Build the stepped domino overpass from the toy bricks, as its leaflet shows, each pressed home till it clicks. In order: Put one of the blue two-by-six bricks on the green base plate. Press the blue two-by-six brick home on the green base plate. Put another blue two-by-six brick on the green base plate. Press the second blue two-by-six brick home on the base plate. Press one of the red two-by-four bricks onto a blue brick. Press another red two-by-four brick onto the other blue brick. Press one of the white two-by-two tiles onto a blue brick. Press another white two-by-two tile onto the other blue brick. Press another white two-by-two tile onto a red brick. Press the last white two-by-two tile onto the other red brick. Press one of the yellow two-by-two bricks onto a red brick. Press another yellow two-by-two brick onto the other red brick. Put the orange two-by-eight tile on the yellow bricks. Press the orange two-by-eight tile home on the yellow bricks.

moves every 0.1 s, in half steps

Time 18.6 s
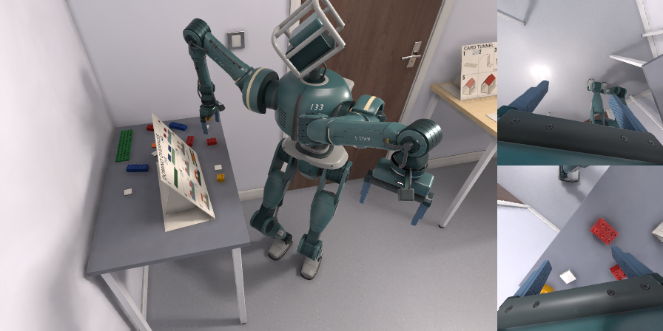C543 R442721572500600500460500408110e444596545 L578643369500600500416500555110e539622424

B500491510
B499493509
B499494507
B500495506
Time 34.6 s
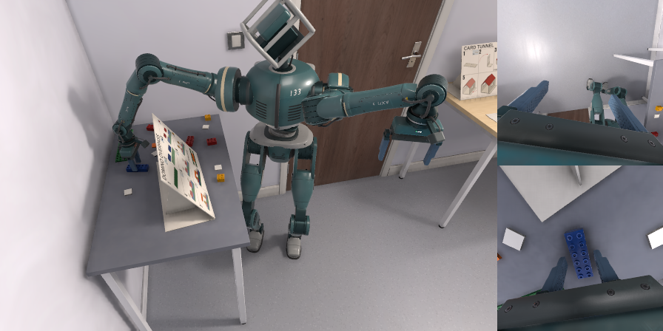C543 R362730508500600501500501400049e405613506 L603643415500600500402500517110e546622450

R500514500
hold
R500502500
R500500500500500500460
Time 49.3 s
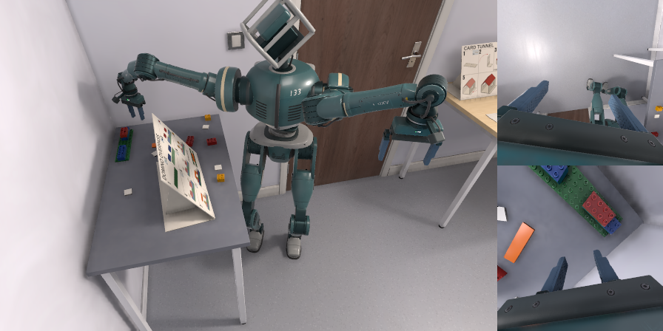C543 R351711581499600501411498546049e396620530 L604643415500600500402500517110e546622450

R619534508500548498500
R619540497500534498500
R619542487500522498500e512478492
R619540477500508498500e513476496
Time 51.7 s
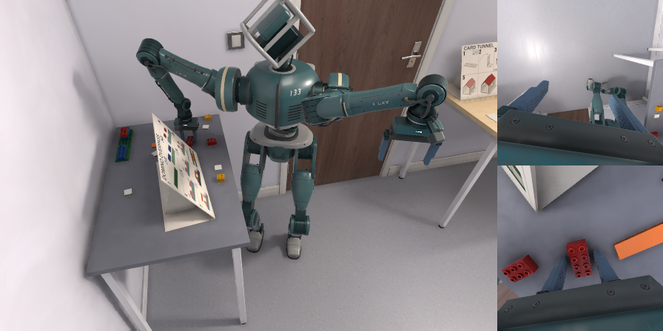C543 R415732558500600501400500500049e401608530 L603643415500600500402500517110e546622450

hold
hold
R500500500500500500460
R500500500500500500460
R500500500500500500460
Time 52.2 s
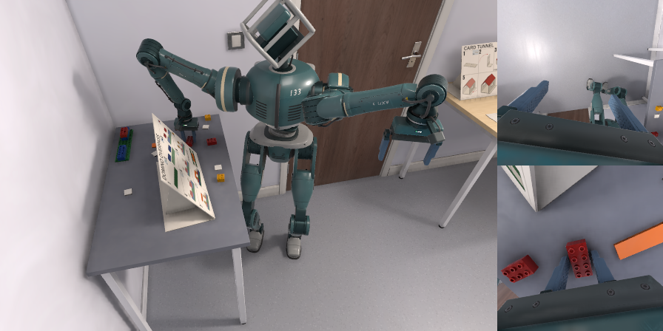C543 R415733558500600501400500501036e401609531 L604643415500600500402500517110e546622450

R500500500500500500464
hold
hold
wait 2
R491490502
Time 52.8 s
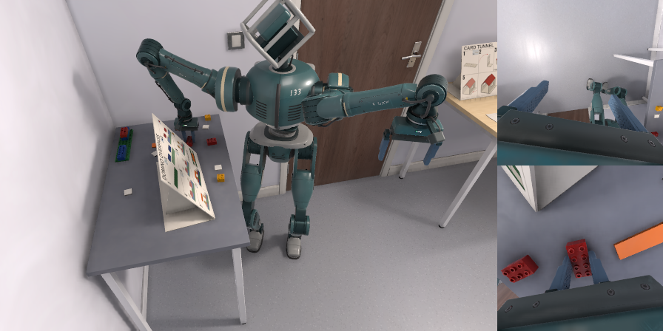C543 R415733558500600501400500501031e401609531 L604643415500600500402500517110e546622450

R479478504500498500500
R451470509500496500500e527462509
R422468511500494500500e521472488
R400470511500494500500e505498454
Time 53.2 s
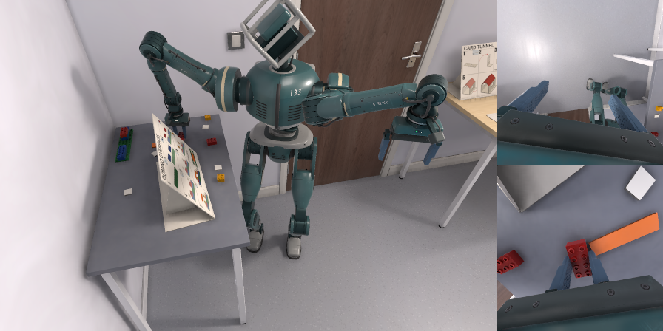C543 R402726560500600501400500497031e406602531 L604643415500600500402500517110e546622450

R391474507500492500500e494520438
R386480500500492500500e489530443
R385484491500492500500e486534458
R385488481500492500500e484536468
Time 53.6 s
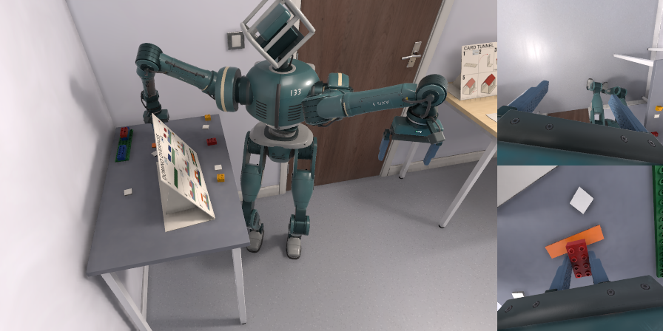C543 R377722559501600501400501491031e404608518 L604643415500600500402500517110e546622450

R385490473500492502500e484538476
R389494463500490502500
R393496456500490502500
R396500449500492502500
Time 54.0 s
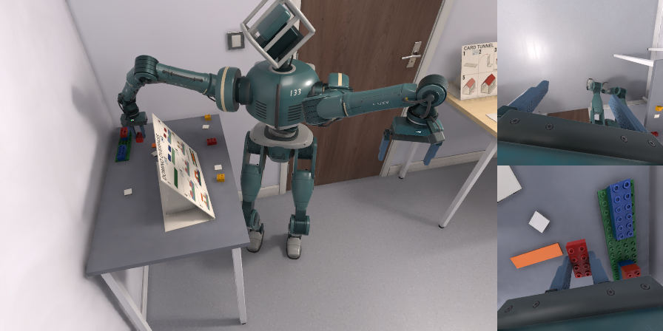C543 R353720550500600502401501484031e400617514 L604643415500600500402500517110e546622450

R403502446500492500500e480540508
R418506449500494500500e482534519
R437510457500496502500e484528521
R459512469500496502500e488522518
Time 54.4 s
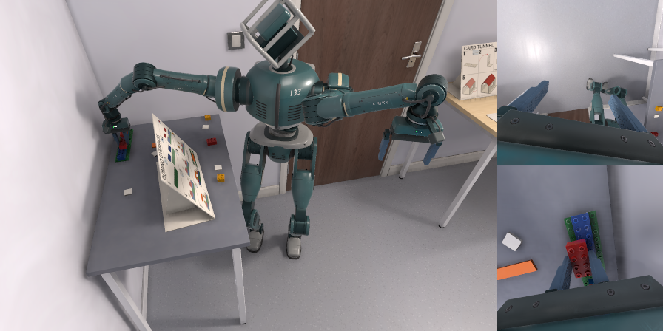C543 R337722540501600502402501479031e396625517 L604643415500600500402500517110e546622450

R477514483e493514515
R491510494
R496502497
R500500500500500502500
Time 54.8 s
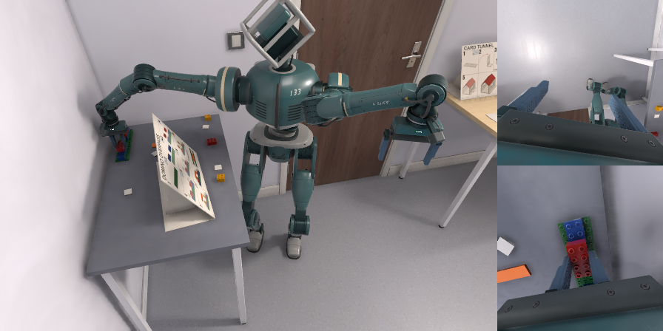C543 R335724539500600502402501479031e395627519 L604643415500600500402500517110e546622450

hold
hold
R498502500
R498506500
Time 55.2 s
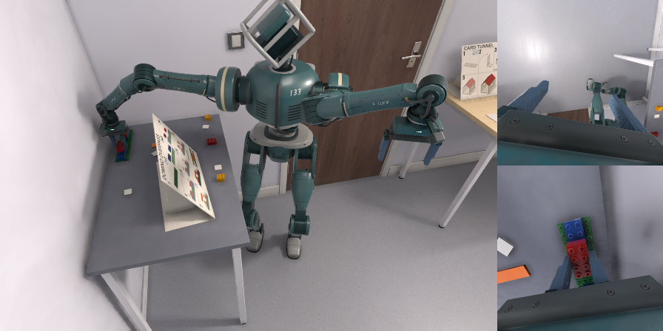C543 R335724539500600502402500479031e395627519 L604643415500600500402500517110e546622450

R498508500e497502514
R498510500e497502516
R500522498e495508515
R500534500e493516515
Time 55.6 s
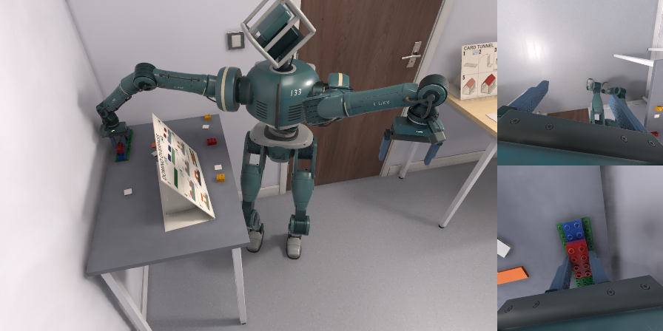C543 R335726539499600502402500479031e394628522 L604643415500600500402500517110e546622450

R500536500
hold
R500518500
R500508500e500496508
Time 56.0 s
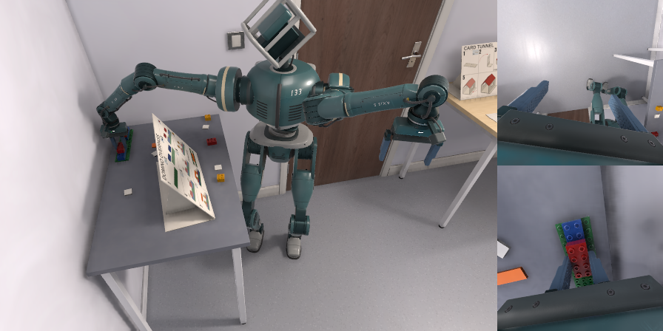C543 R335726539499600502402500478031e394628522 L604644415500600500402500517110e546622450

R500504500e500496508
Re498500508
hold
hold
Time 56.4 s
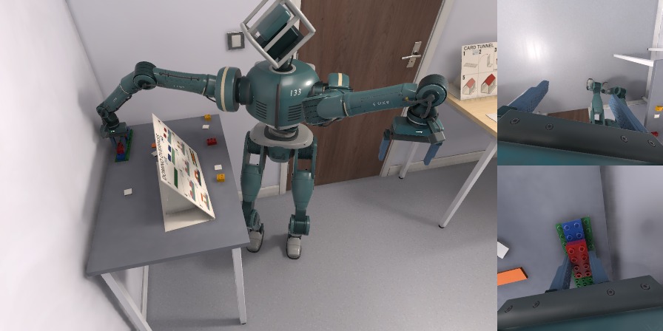C543 R335726539499600502402500479031e394627523 L604643415500600500402500517110e546622450

R502504500498500498518
hold
hold
hold
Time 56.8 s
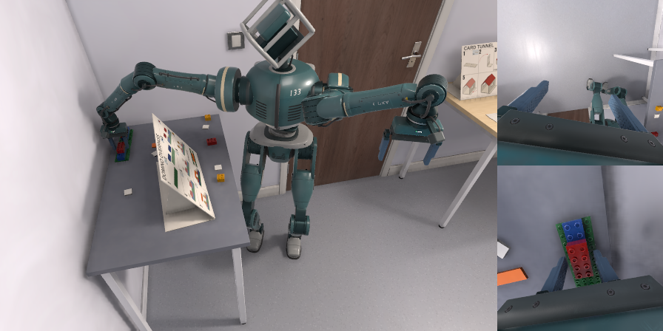C543 R335727539500600502402500479049e394627523 L603643415500600500402500517110e546622450

R500498498
R500484500
R503466505500502500500
R515440515500510500500
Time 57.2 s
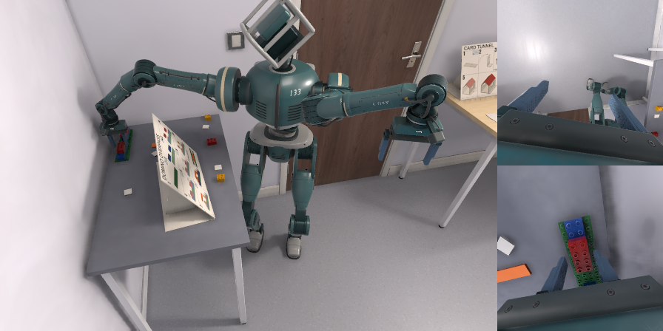C543 R336722540500600502402500480049e395625523 L603643415500600500402500517110e546622450

R529422530500520500500
R549426551500532500500
R568442569500544500500
R579466575500552500500
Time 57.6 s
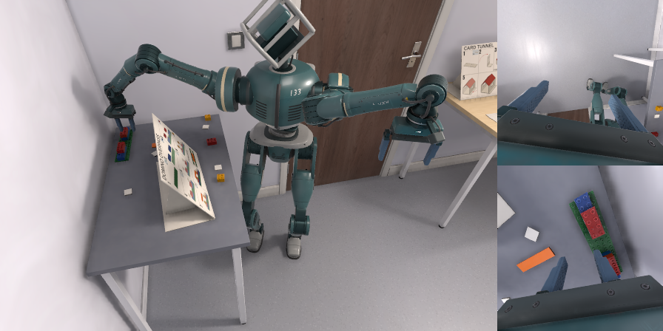C543 R345708549499600501400499502049e401610522 L604643415500600500402500517110e546622450

R585484574500554498500e523466498
R589498573500556498500
R592506569500556500500
R595514566500556500500
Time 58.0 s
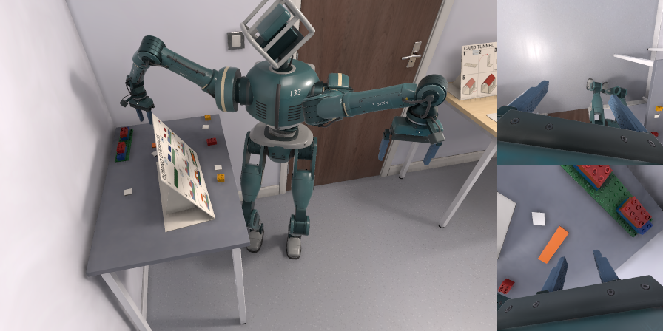C543 R367707567499600501412499547049e406603524 L603643415500600500402500517110e546622450

R596520562500556498500
R599526557500556498500
R600530551502556498500
R603532547502556498500
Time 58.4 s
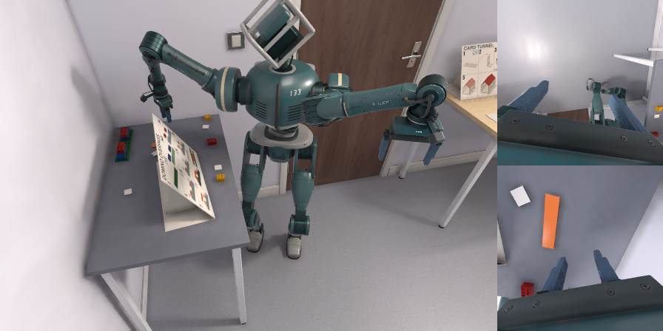C543 R388712579500600502440498580049e406602530 L604643415500600500402500517110e546622450

R602534543500554500500
R605538537500554500500e490512551
R604540533500552500500
R602540529500550498500
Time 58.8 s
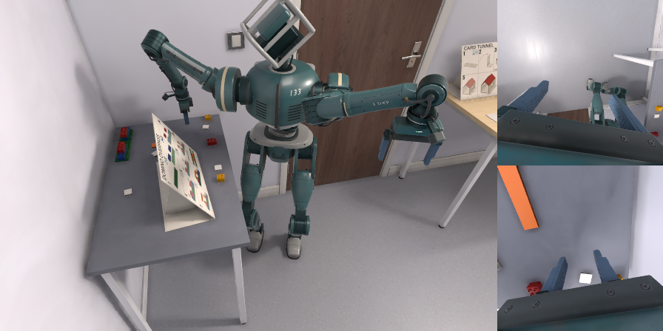C543 R411721587499600501476499597049e404604541 L604643415500600500402500517110e546622450

R599542524500548498500
R584538517500540500500e477550542
R567532511500532500500e468564518
R543524509502522500500e471558502
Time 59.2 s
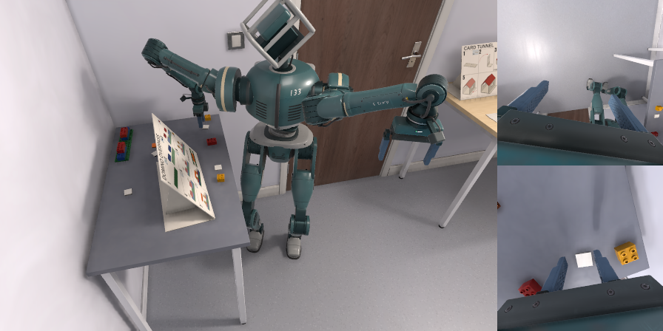C543 R428728590500600501504499600049e399615550 L604643415500600500402500517110e546622450

R525516505502512498500e482542498
R512508502
R504504501500502500500
hold
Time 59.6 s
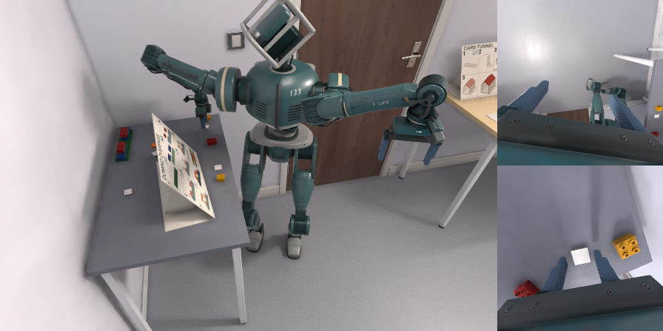C543 R430730591500600502508498600049e397621550 L604643415500600500402500517110e546622450

hold
R502504500
R504510501498500500500e491522496
R504514501e489530496
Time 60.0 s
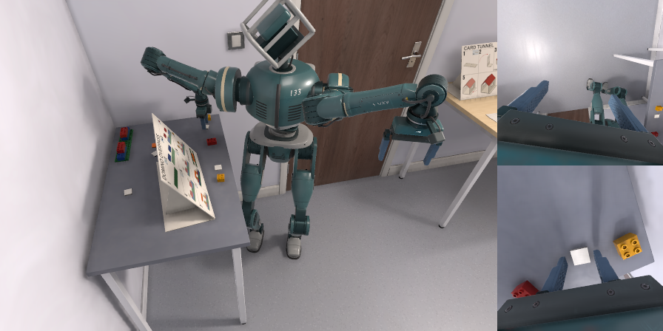C543 R431731591500600501508499600049e396623550 L604643415500600500402500517110e546622450

R502516500e490528498
R500512500e493522496
R500508500e495516497
hold
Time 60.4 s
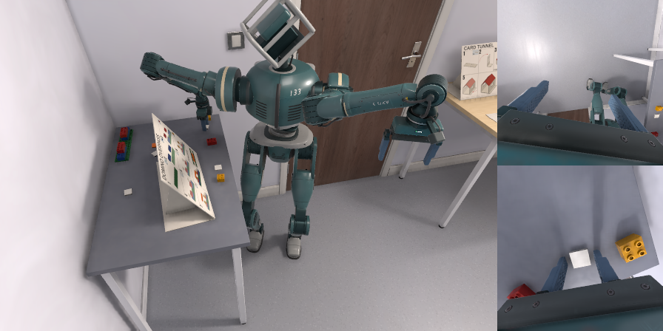C543 R431734591500600501508499600049e394628549 L604643415500600500402500517110e546622450

hold
hold
R500500500500500500460
R500500500500500500460
R500500500500500500460
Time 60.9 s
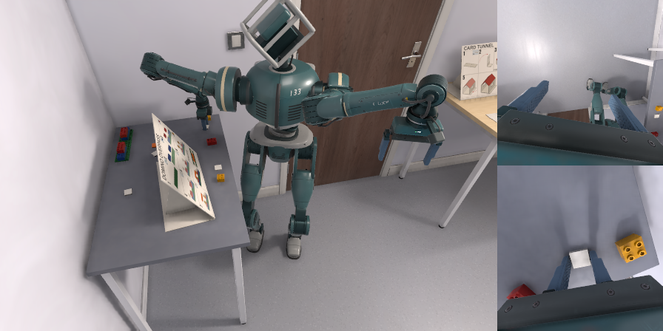C543 R431734591500600501508499600032e394628549 L603643415500600500402500517110e545622450

R500500500500500500465
hold
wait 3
R489490496500494500500e502488488
R472480488500488500500e506470473
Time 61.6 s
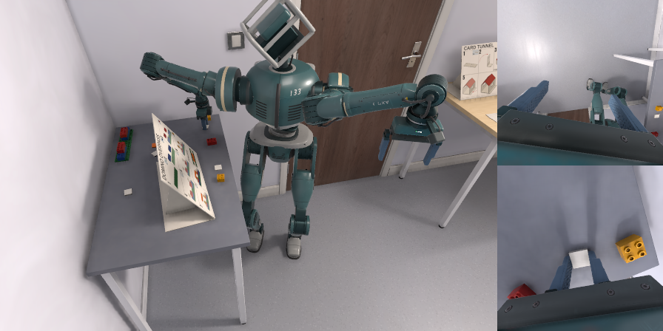C543 R430733591500600501506499600031e394627548 L603643415500600500402500517110e546622450

R443478470500474500500
R418482453500462500500
R402486440500454500500
R399486433500450500500
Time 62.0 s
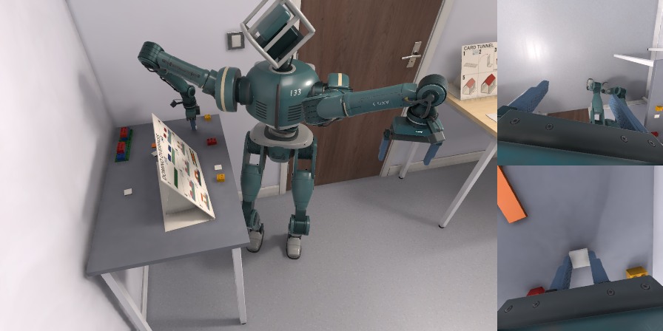C543 R414729581500600501481499598031e399613540 L604643415500600500402500517110e546622450

R398486427500450500500
R401484425500450500500
R403484423498448500500
R406484422498448500500
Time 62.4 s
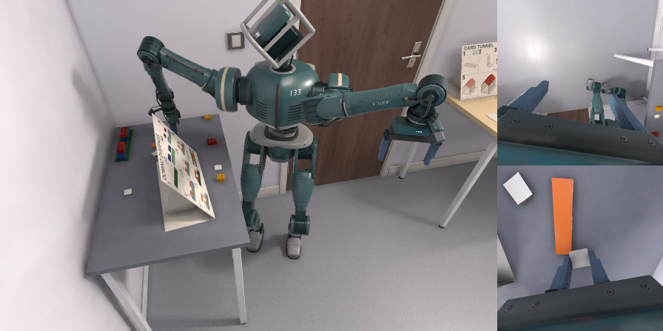C543 R395726567500600502449499586031e403606528 L604643415500600500402500517110e546622450

R408482420500448500500
R408482420500448502500
R406480420498446502500
R407480422498444500500
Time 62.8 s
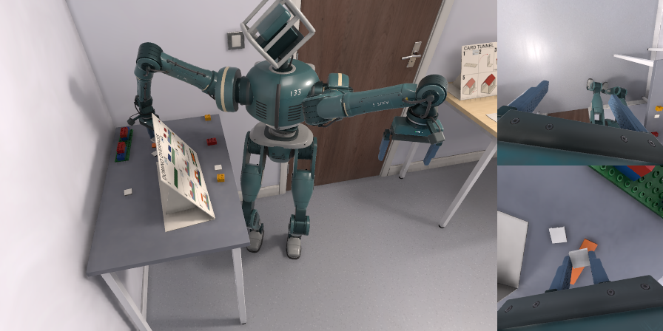C543 R372722548500600501417499555031e405607516 L604643415500600500402500517110e546622450

R407482422500442500500
R405484424500440500500
R406488432500438500500
R407496443500436502500
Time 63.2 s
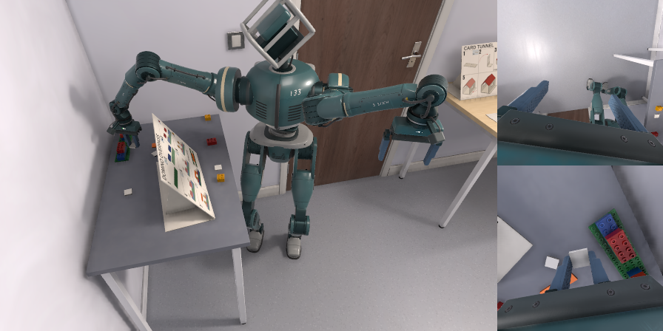C543 R352719531501600502401501513031e403613510 L604643415500600500402500517110e546622450

R420514461498444502500
R438530482498456502500
R462534494500472502500
R484526499
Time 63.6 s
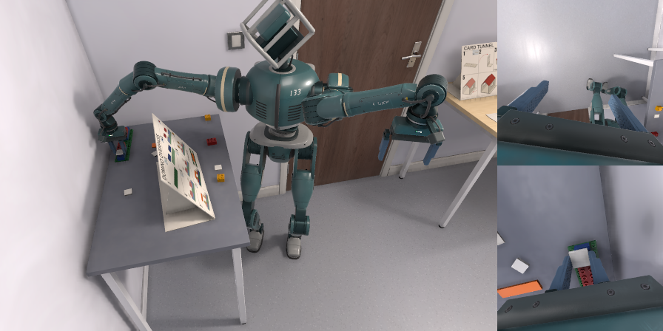C543 R338724526501600502402501479031e397623514 L603643415500600500402500517110e546622450

R498514502500498502500
R500506500
hold
R500500500
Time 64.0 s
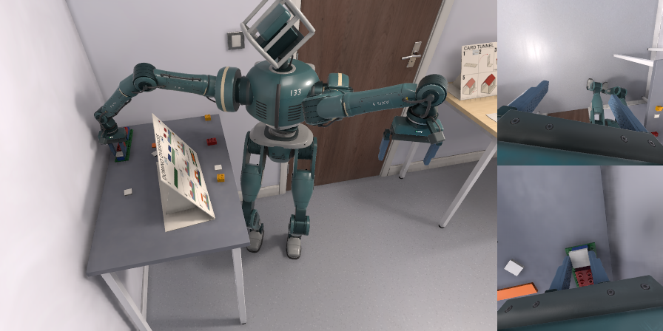C543 R338726526500600502402500478031e397625515 L604643415500600500402500517110e546622450

hold
R497502504
R495504505500502498500
R497506505
R499506504
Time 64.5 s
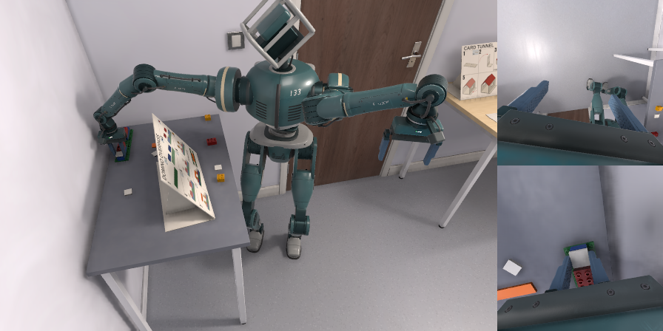C543 R337726527501600502402501479031e396626515 L603643415500600500402500517110e546622450

R500504502
R500506502e498500512
R500516500e494504519
R500524500
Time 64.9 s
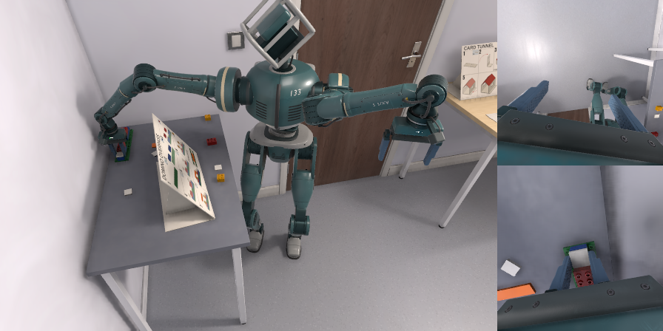C543 R337728527500600502402501479031e395626518 L604643415500600500402500517110e546622450

R500524500
R500518500
R500510500
R500504500
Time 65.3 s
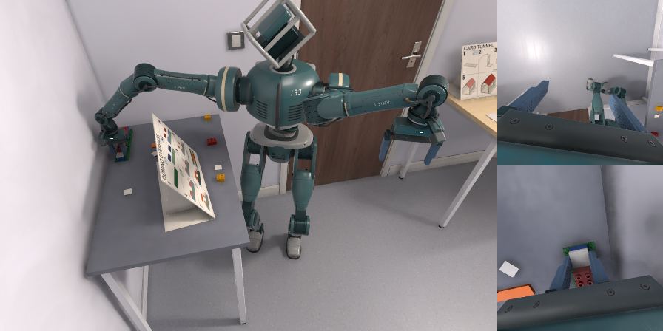C543 R337728527500600502402501479031e395627518 L604644415500600500402500517110e546622450

R500502500
hold
hold
R500502500500500500518
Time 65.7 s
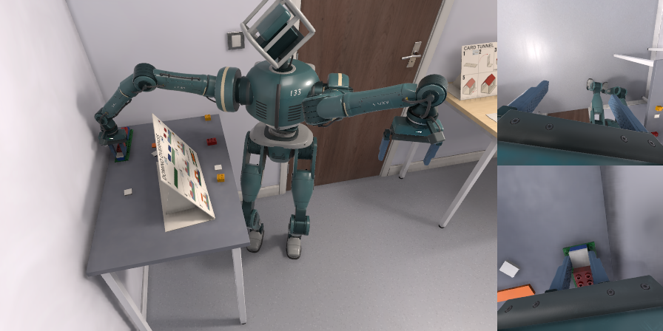C543 R337728527500600502402501479031e395626518 L604643415500600500402500517110e546622450

hold
hold
hold
hold
hold
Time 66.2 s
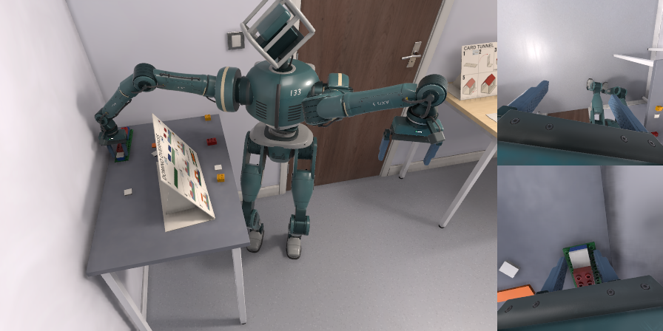C543 R337728527500600502402501479049e395626518 L604643415500600500402500517110e546622450

R503496495500496500500
R507488487500488500500
R515484468500470500500
R526486444498450500500
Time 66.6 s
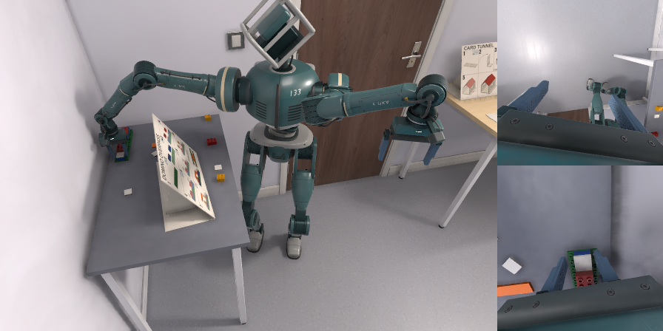C543 R339726522500600502407501464049e396624517 L604643415500600500402500517110e546622450

R533490427500436500500
R537494418500428500500
R538498414500424498500
R540502414500422498500
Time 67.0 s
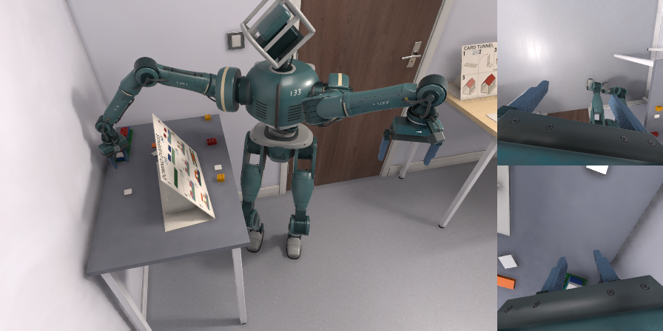C543 R347725504500600502439502420049e400618512 L604643415500600500402500517110e546622450

R540504414500422500500e514490470
R539506416498424500500e515494468
R537508416498426500500e512500472
R539510418500426498500e506506483
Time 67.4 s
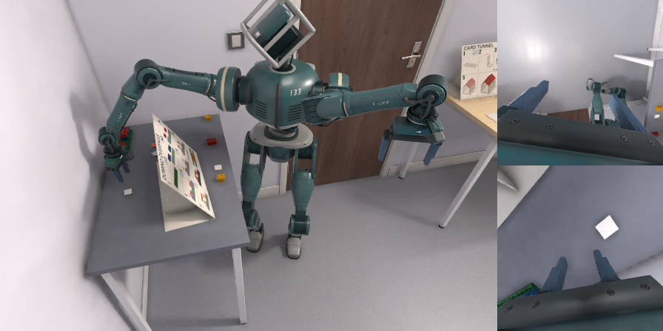C543 R356727486500600502493502400049e403617505 L604643415500600500402500517110e545622450

R533510427500434500500e500508492
R527510438498446500500e500510492
R519510455498460500500e497512495
R512510472500474500500e494512501
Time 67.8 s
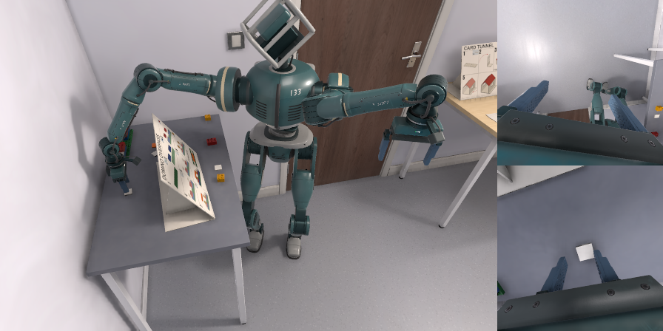C543 R361729474500600502530502405049e403619503 L604643415500600500402500517110e546622450

R507508485500488500500
R503504495498496500500
hold
hold
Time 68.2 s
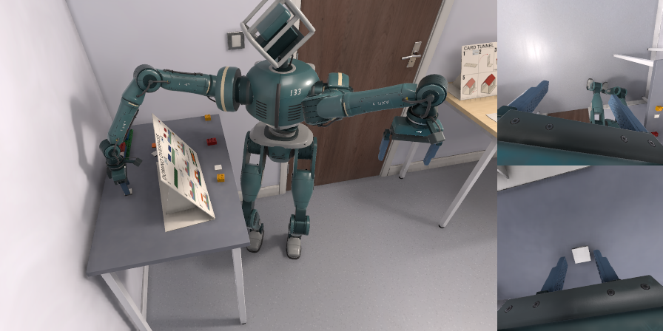C543 R362730473500600502533501406049e403620503 L604643415500600500402500517110e546622450

hold
R498508498
R498514498500502500500
R498518498
R498518498
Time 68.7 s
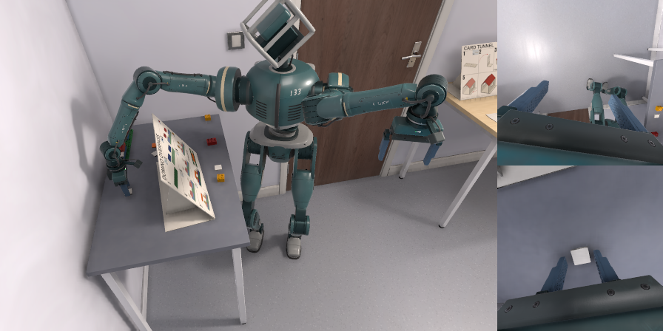C543 R361733472500600502533501406049e402622503 L603643415500600500402500517110e545622450

R498514498
R500510500
hold
hold
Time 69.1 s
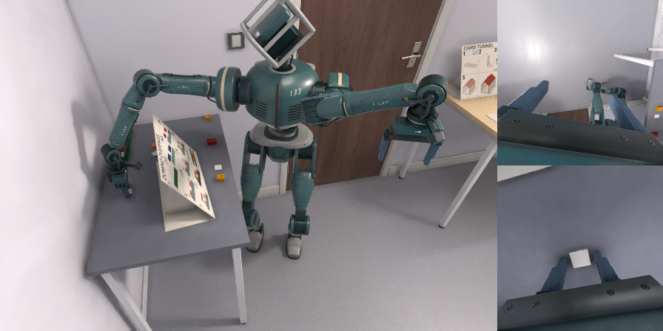C543 R361735472500600502533501405049e402624502 L603643415500600500402500517110e545622450

R500500500500500500460
R500500500500500500460
R500500500500500500460
R500500500500500500466
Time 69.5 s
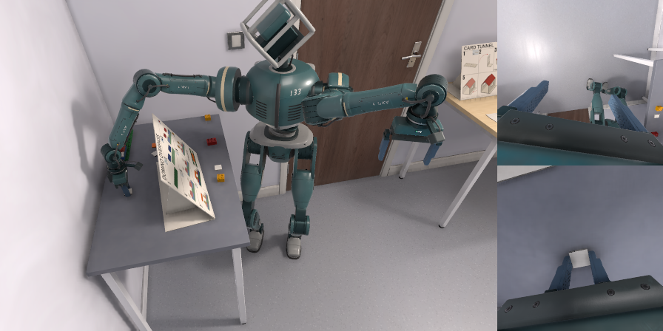C543 R361735472500600502533501405031e402624502 L604643415500600500402500517110e545622450

hold
hold
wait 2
R500486508
R500470522
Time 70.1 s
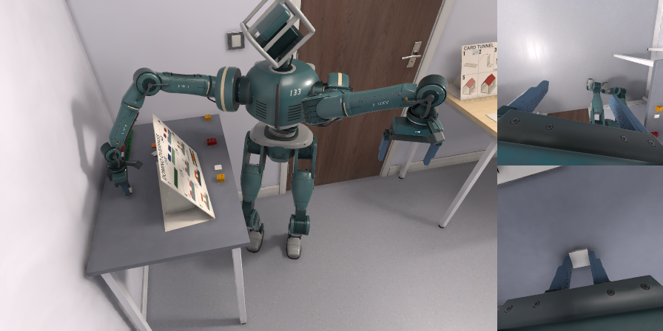C543 R361733473500600501533501405031e402623503 L603643415500600500402500517110e546622450

R499456555500496500500
R496452589500492500500
R494458611500488500500
R492466621502484500500
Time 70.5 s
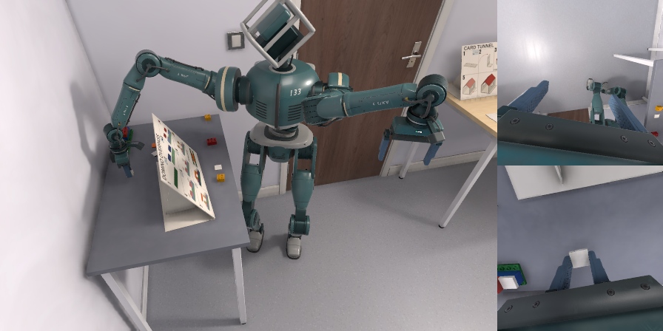C543 R360723493500600501539501408031e402612517 L604643415500600500402500517110e545622450

R491474625502482498500
R489478626502478498500
R487482628500476500500e509482579
R484484629500474500500
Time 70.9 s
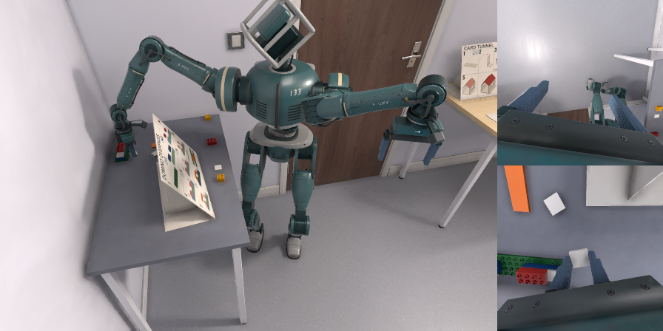C543 R358719517500600501552501414031e403606535 L603643415500600500402500517110e546622450

R481486627502470500500
R479488626502468500500
R474492627502466500500
R470494627502462500500
